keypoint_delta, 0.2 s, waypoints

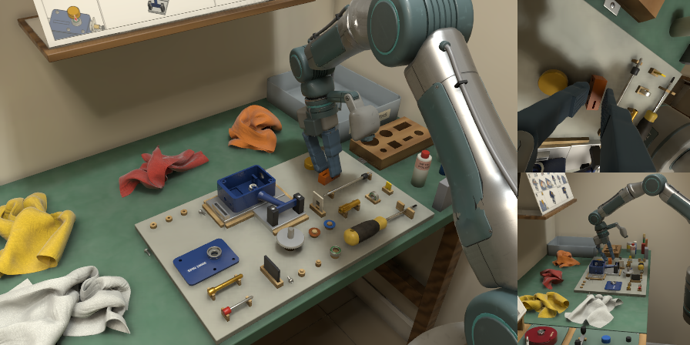R 172 650 868, 24 93 -27, 63 -36 -69, 25. Base. Camera 695, 0 60 80, 100 0 0

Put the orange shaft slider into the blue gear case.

R499503500500501501500501501 B500500500
